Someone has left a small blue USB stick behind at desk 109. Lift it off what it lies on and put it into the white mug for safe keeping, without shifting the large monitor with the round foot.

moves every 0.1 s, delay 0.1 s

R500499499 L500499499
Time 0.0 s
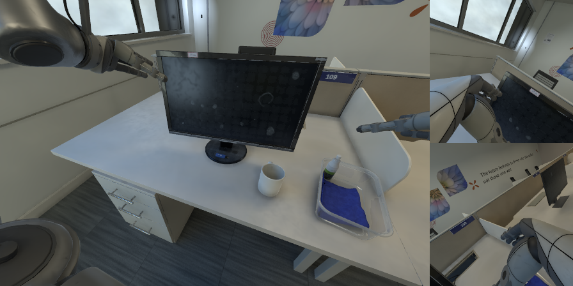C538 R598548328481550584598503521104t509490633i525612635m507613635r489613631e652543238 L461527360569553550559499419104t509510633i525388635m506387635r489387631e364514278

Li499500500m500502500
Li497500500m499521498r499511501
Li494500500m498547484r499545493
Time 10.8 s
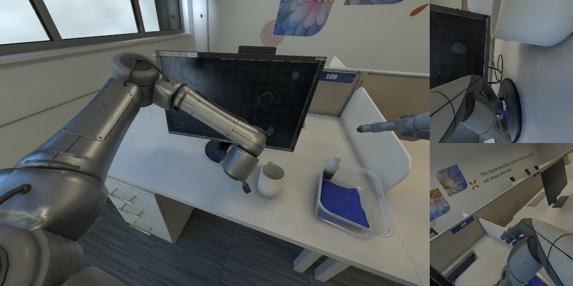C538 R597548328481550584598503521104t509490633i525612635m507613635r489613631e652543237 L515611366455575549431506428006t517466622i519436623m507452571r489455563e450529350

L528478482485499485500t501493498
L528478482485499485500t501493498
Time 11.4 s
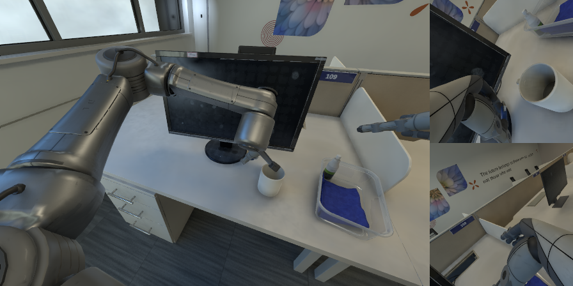C538 R598548328481550584598503520104t509490633i525612635m507613635r489613631e652543237 L534599354481596522434504425006t517466622i519436624m507451568r489454560e446527349

L526483484486500486500
L524487485487500487500
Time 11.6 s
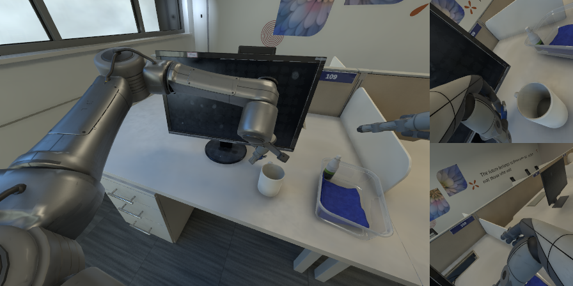C538 R598548328481550584598503520104t509490633i525612635m507613635r489613631e652543237 L540595351490599512434502425006t517466622i519436624m507451568r489454560e446528349

L520492486489500489500
L517498488490500491500
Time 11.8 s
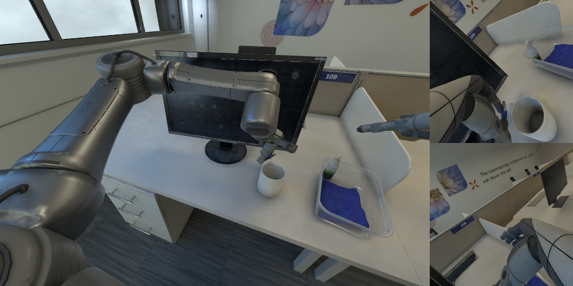C538 R598548328481550584598503520104t509490633i525612635m507613635r489613631e652543237 L546593347499600503435501424006t517466622i519436624m507451568r489454560e446530350

L513502491492500492500t501494498
L509507493494500494500t501496499i500503499m500500501r500500501
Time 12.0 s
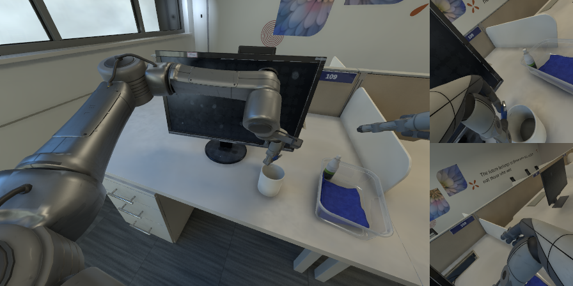C538 R598548328481550584598503520104t509490633i525612635m507613635r489613631e652543237 L549593345504600497435500424006t517466622i519436624m507451568r489454560e446533351

L505507496496500496500t501497499m500501503r500501502
L502504498m500501504r500501503
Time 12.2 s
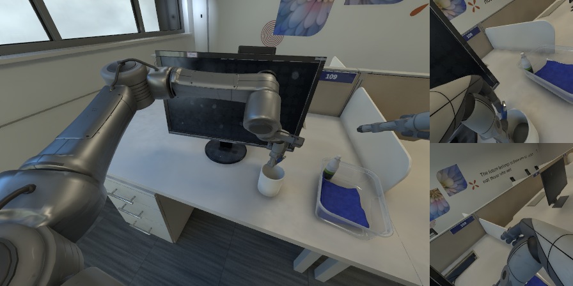C538 R597548328481550584598503520104t509490633i525612635m507613635r489613631e652543237 L551594343508599493435500424006t517466622i519436624m507451568r489454561e446535351

Li500503499r500501503
Lm500500502
